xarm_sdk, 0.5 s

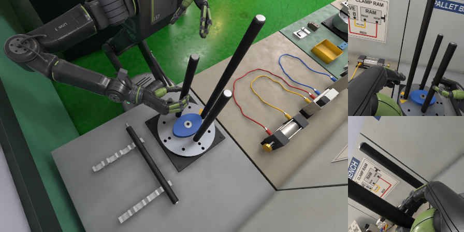R 450 -264 223, 36 93 3, 93 -36 -3, 18, tips 14 29 124, 23 62 125, 5 63 125, -10 43 56, -22 42 51. L 306 -106 315, 21 -73 -65, -98 -17 -12, 96, tips 15 12 123, 21 -106 124, 4 -106 125, -13 -107 122, -28 -104 102. Base. Camera 609 -559 721, -23 38 -90, 73 68 10
right.set_servo_cartesian([449.7, -264.0, 223.2, -49.7, -87.5, -61.3])
right.set_gripper_position(163)
right.move_thumb(13.8, 28.9, 124.0)
right.move_index(23.2, 62.2, 125.4)
right.move_middle(5.5, 62.7, 125.5)
right.move_ring(-10.0, 42.9, 56.0)
right.move_little(-21.9, 42.1, 50.7)
left.set_servo_cartesian([306.5, -106.1, 315.3, -169.6, -48.3, -87.8])
left.set_gripper_position(850)
left.move_thumb(15.0, 12.0, 123.1)
left.move_index(21.1, -105.7, 124.2)
left.move_middle(4.0, -106.2, 125.3)
left.move_ring(-12.6, -106.9, 121.5)
left.move_little(-28.1, -104.4, 102.2)
base.move(0.0, 0.0, 0.0)

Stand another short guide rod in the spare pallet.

right.set_servo_cartesian([449.7, -264.2, 216.9, -54.0, -87.2, -57.1])
right.set_gripper_position(35)
right.move_thumb(18.2, 52.0, 116.0)
right.move_index(21.6, 50.1, 121.3)
right.move_middle(6.1, 50.2, 120.4)
right.move_ring(-10.1, 42.8, 55.9)
right.move_little(-21.4, 41.7, 51.0)
base.move(0.1, 0.1, 0.0)
